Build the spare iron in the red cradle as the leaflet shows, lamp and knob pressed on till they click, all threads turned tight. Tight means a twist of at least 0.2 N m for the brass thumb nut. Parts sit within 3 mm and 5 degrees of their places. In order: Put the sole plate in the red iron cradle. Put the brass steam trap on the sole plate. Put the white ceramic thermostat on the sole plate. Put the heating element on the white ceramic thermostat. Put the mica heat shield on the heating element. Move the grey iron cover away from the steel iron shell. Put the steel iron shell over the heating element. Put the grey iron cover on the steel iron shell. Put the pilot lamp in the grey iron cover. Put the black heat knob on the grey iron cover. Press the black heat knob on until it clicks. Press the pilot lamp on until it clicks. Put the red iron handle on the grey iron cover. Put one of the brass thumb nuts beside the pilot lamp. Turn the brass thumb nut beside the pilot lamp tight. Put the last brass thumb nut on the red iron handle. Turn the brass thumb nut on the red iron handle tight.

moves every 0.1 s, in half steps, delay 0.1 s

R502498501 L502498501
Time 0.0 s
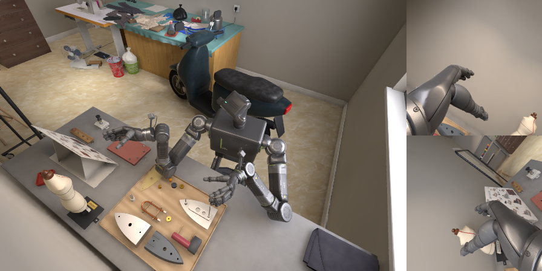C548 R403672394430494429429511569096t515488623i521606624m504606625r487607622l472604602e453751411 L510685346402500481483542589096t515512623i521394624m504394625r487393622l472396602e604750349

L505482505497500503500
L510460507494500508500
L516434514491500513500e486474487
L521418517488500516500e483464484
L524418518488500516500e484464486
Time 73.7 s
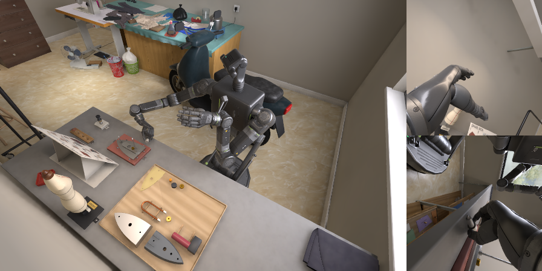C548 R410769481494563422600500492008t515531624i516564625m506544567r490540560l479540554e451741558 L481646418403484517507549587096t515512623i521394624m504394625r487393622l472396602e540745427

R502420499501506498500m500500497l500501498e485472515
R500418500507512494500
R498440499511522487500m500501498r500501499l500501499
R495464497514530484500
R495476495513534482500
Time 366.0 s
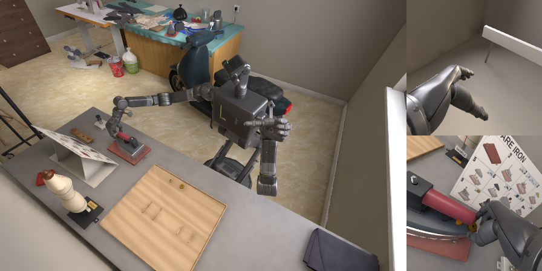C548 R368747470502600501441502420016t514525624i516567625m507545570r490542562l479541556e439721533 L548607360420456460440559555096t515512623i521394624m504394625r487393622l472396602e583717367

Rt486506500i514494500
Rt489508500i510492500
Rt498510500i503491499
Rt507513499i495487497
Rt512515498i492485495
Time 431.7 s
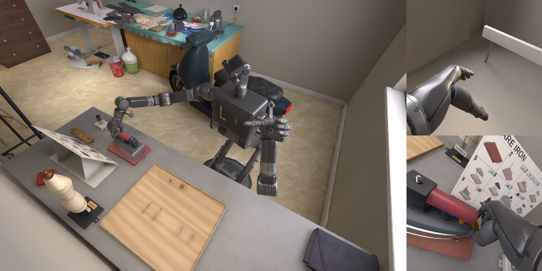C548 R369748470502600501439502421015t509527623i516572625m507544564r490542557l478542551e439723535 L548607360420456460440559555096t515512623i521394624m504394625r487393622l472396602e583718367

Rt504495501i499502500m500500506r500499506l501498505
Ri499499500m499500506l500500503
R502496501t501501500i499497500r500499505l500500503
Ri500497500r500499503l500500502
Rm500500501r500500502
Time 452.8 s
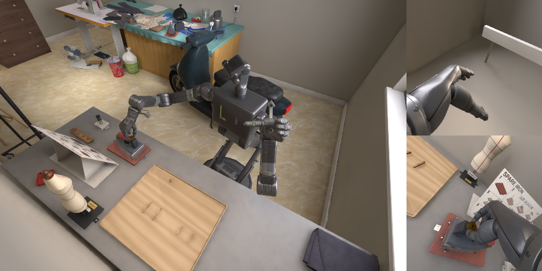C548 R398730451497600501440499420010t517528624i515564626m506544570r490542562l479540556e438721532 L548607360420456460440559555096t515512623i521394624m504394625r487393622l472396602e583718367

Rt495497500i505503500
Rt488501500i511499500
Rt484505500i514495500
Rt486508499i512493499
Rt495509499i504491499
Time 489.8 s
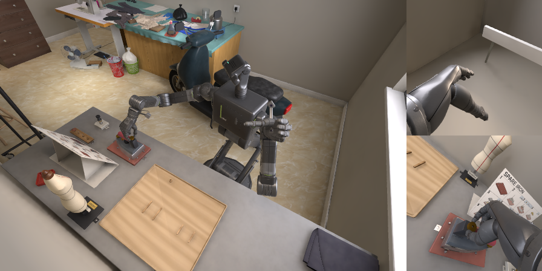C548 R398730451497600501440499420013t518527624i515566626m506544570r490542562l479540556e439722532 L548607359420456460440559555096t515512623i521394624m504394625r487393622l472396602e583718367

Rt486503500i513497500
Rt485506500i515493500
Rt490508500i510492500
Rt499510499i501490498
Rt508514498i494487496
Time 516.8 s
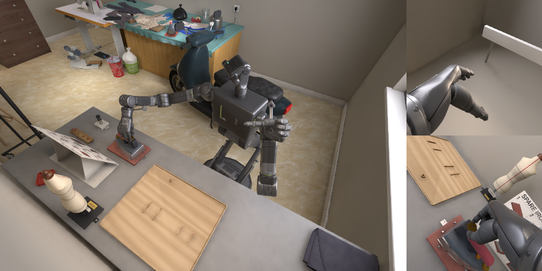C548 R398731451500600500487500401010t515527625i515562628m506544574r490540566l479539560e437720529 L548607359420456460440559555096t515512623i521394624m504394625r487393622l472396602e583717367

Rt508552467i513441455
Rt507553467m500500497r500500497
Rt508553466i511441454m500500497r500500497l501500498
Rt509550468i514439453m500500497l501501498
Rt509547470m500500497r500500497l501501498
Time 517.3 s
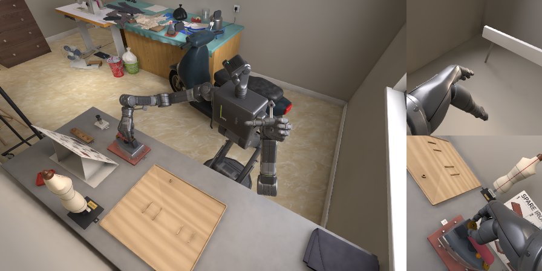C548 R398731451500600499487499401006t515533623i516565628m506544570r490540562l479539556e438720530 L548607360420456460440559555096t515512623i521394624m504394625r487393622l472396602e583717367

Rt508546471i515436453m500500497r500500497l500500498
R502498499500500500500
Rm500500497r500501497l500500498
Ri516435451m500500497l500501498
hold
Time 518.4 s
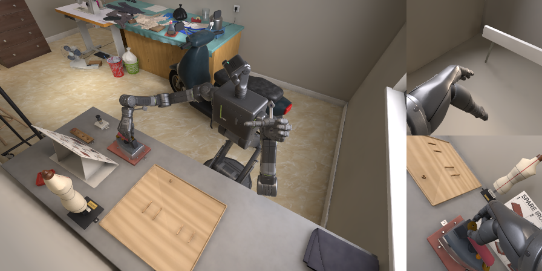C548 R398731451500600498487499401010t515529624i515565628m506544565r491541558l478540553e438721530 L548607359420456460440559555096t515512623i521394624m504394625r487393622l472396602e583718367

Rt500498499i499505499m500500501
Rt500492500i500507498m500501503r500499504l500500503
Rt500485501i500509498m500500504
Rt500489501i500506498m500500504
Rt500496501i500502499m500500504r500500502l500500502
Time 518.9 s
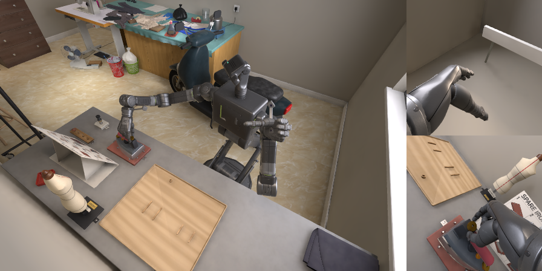C548 R398731451500600499487499401021t515523624i515573626m506545567r491540561l478540555e438720530 L548607359420456460440559555096t515512623i521394624m504394625r487393622l472396602e583718367

Rm500499505r500500502
Ri500499500l500500502
Rt500502500r499500502
Rm500500501r499500503l501499502
Rr500500502l501500501
Rl501500501
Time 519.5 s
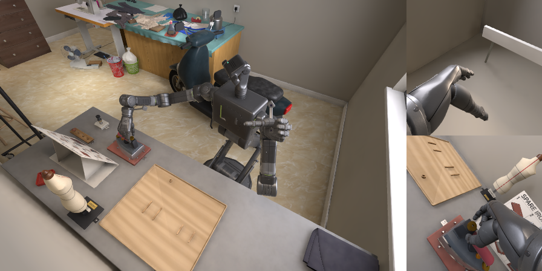C548 R398731451500600499487499401025t515519624i515575625m506543574r490540565l478539559e438720530 L548607359420456460440559555096t515512623i521394624m504394625r487393622l472396602e583717367

hold
Rt500504500i500496500
Rt500505500i500495500
Ri500495500
Rt500504500i500495500
Rt500504500i500495500
Rt500504500i500495500
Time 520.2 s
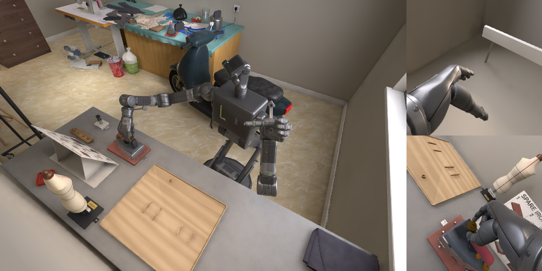C548 R398731451500600499487499401017t515525624i515569625m506543574r490540566l479539559e438720530 L548607359420456460440559555096t515512623i521394624m504394625r487393622l472396602e583717367

Rt500504500i500495500
Rt500505500i500495500
Rt500505500i500499500
Rt500500499i500498500
Rt502517495i503481494m500500499r500500499l500500499
Rt504536483i507462481m500500497r500500497l500500497
Rt508550468i512450464
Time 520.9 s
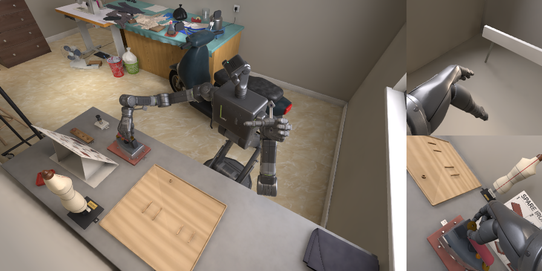C548 R398731451500600499487499401009t515530624i515565626m506543574r490540566l479540559e438720530 L548607360420456460440559555096t515512623i521394624m504394625r487393622l472396602e583717367

Rt508550468m500500497r500500497
Rm500500497r500500497l501501498
Rt508547469i512449465m500500497l501501498
Rt507545471m500500497r500500497l500501498
hold
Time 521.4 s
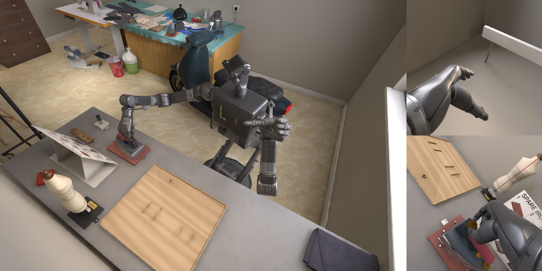C548 R398731452500600499487499401005t515535623i515567624m506544568r491540561l479540555e438720530 L548607360420456460440559555096t515512623i521394624m504394625r487393622l472396602e583717367

Ri512447465m500500497r499500497l500500498
hold
R501496498502506501500
R503496497502514501500m500501498r500501499l500501498
R503494497502518501500
R504496499500520500500
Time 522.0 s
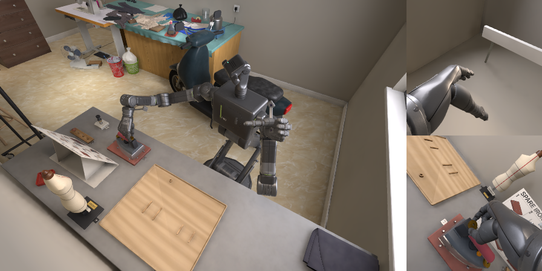C548 R398731451500600500482500402005t514535623i515567624m506544564r490540557l478541552e438720530 L548607360420456460440559555096t515512623i521394624m504394625r487393622l472396602e583718367

R504496499500522500500m500501499r500502499
R504496499500526500500
R502494499500526500500
R502494499500524500500
R502494499500522500500
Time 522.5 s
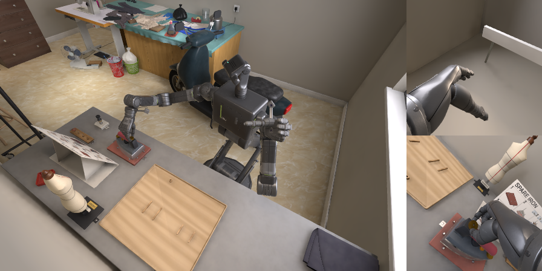C548 R399731451501600500463500407005t510535622i516567625m506545563r490542556l478542551e438721532 L548607360420456460440559555096t515512623i521394624m504394625r487393622l472396602e583718367

R502494499500520500500t514544472r499501499
R501494502500514500500
hold
Rt517544472
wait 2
R500494500501504502500
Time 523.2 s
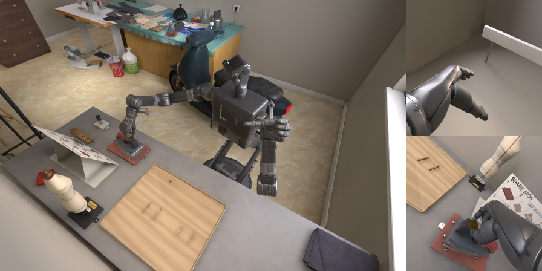C548 R399731451501600500454500411005t509536622i517566625m506545563r489543556l478542551e439722533 L548607359420456460440559555096t515512623i521394624m504394625r487393622l472396602e583718367

R500494500501508502500t517544471i511447465
R502494501501514502500
R502494501500518500500
R502494501500520500500t519544471i512448465
R502494501500518500500
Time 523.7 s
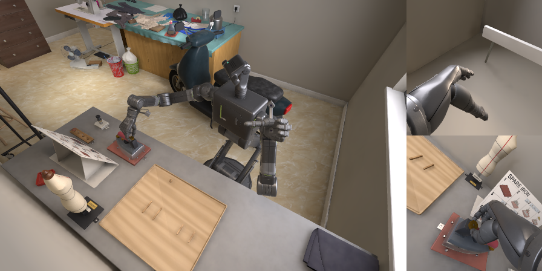C548 R399731451501600500446500416005t509536622i517566625m506545563r489543556l478542551e439722533 L548607359420456460440559555096t515512623i521394624m504394625r487393622l472396602e583718367

R502494501501514502500
hold
hold
Rt519545470i512448466
R502494501502496499500
R502494501502490499500
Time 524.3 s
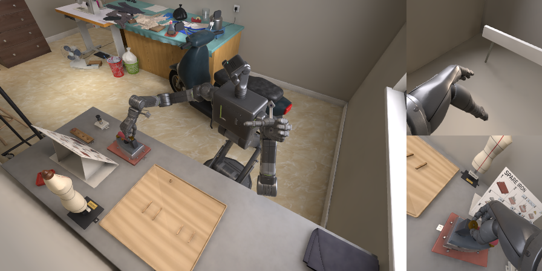C548 R399731451500600500440500420005t509535622i516567624m506545563r489543556l478542551e439722533 L548607359420456460440559555096t515512623i521394624m504394625r487393622l472396602e583717367

R502494499500486500500
R504494499500486500500
R504494499500486500500t519545469i513448466
R506494498500484500500
hold
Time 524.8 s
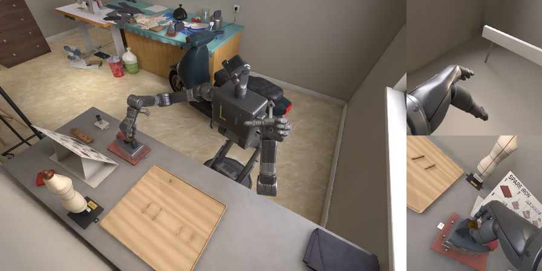C548 R399731451500600500450500413006t512535622i516567624m506545563r489543556l478542551e439722533 L548607360420456460440559555096t515512623i521394624m504394625r487393622l472396602e583717367

R506494498500496500500
hold
Rt517545469i515448467
hold
hold
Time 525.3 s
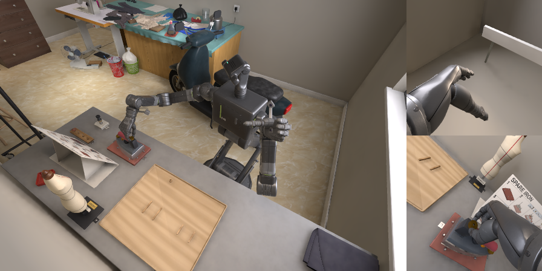C548 R399731452500600500455500411006t514535623i515567624m506545563r489543556l478542551e439721533 L548607360420456460440559555096t515512623i521394624m504394625r487393622l472396602e583717367

hold
Rt510530485i507465485
R506496498t502505499i501493499
Rt499499500i500501500
Rt500499500i500502500
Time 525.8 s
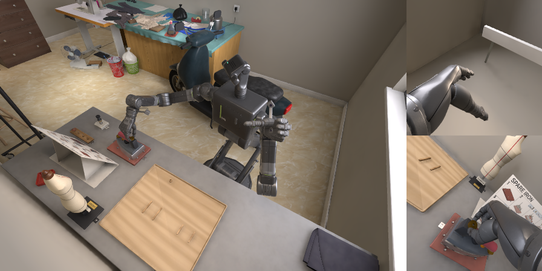C548 R399731451501600500455500411007t516534623i515567625m506545563r489543556l478542551e439721533 L548607360420456460440559555096t515512623i521394624m504394625r487393622l472396602e583717367

Rt501499499i500502499
R502498501t501499500i500502500
Rt501493500i500505500m500499503r500498502l500499502
Rt500490501i500506501m500499506r500499504l500499503
Rt499492501i500504501r501497505l501497504
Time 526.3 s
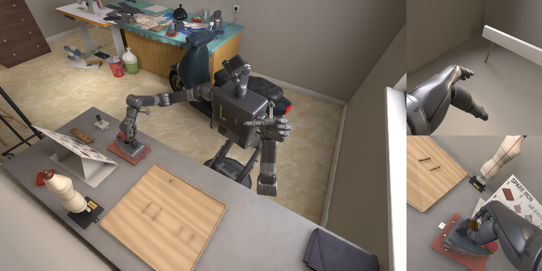C548 R399731451501600500455500411013t516530623i515571625m506545564r489542556l478541551e439722533 L548607360420456460440559555096t515512623i521394624m504394625r487393622l472396602e583717367

Rt499496501i500500501m500500506r500499506l501499505
Ri500497500m500500505r500500504
R502496501i500496500m500499505r500500504l500500503
R502486501
R505464503499500502500r500500502l500500502
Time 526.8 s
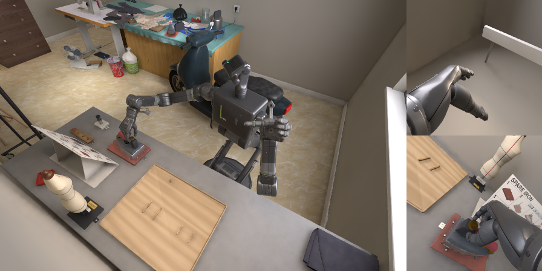C548 R399731451501600500454500411021t515522624i515573626m507544573r490541563l478540557e439722533 L548607359420456460440559555096t515512623i521394624m504394625r487393622l472396602e583718367

R519450507493500504500r500500502
R543452519484500511500
R566466529475500515500
R581482535470500519500
R585492536468500519500
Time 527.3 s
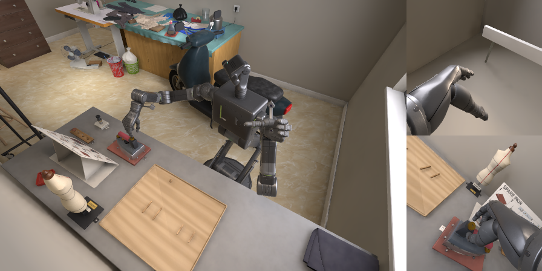C548 R406722454494599491455489412020t515522624i515572626m507543574r490540566l478540559e440721540 L548607359420456460440559555096t515512623i521394624m504394625r487393622l472396602e583718367

R584496532470498519500e559532591
R577496528473498516500e561552562
R560500522479500512500
R540500516486500508500
R519500509493500504500
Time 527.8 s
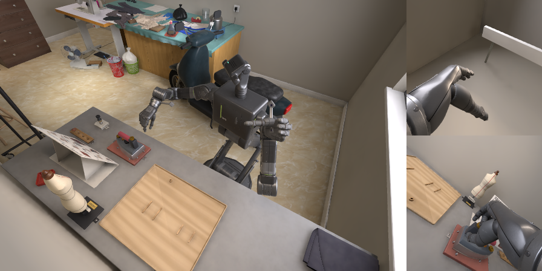C548 R424721461480592467459461417020t515522624i515572626m507543574r490540566l478540559e454729560 L548607360420456460440559555096t515512623i521394624m504394625r487393622l472396602e583718367

hold
hold
hold
hold
hold
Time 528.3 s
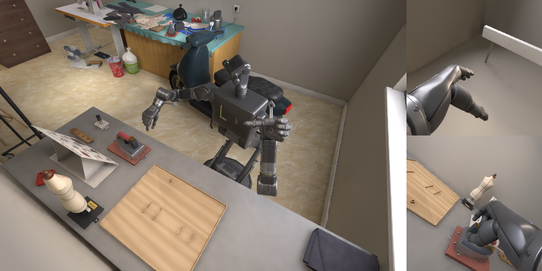C548 R426721462478591464460458419020t515522624i515572626m507543574r490540566l478540559e456733561 L548607360420456460440559555096t515512623i521394624m504394625r487393622l472396602e583718367

hold
R500500500
hold
hold
R502498499
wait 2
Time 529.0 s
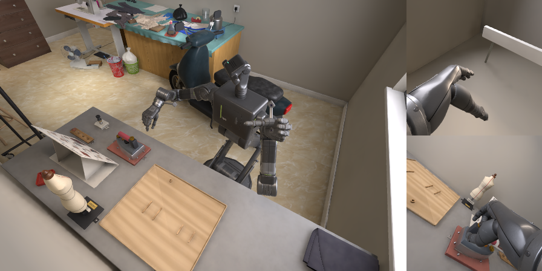C548 R426721462478591464460458419020t515522624i515572626m507543574r490540566l478540559e456733561 L548607360420456460440559555096t515512623i521394624m504394625r487393622l472396602e583718367

hold
hold
hold
hold
hold
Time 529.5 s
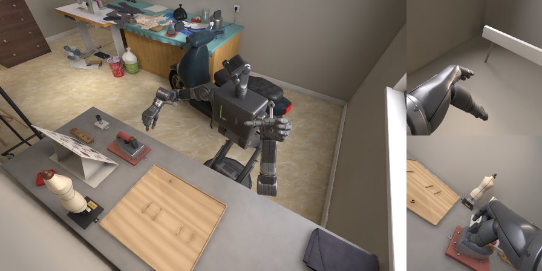C548 R426721462478591464460458419020t515522624i515572626m507543574r490540566l478540559e456733561 L548607360420456460440559555096t515512623i521394624m504394625r487393622l472396602e583718367

done
